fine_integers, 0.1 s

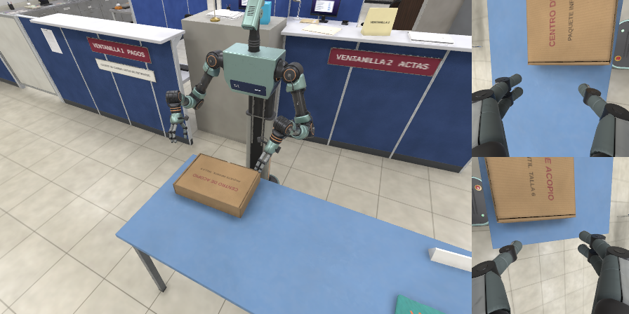R 493 -262 263, 36 25 -90, 93 0 37, 90, tips 0 -54 145, 12 53 147, -12 53 147. L 493 257 262, 36 -24 -90, -93 0 -37, 89, tips 0 54 145, 12 -52 147, -12 -52 147. Base. Camera 1334 559 1122, -65 -35 -67, -46 89 -2
49321,-26157,26285,20515,21530,6715,8975,0,-5414,14523,1151,5266,14686,-1151,5276,14670,49262,25670,26152,-20493,21503,-6666,8922,0,5392,14545,1151,-5243,14669,-1151,-5237,14673,0,0,0

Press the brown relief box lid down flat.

49334,-26253,26191,20479,21526,6599,8973,0,-5400,14498,1151,5253,14609,-1152,5313,14667,49253,25740,26161,-20482,21473,-6643,8997,0,5434,14503,1151,-5270,14612,-1151,-5343,14613,-8,0,0
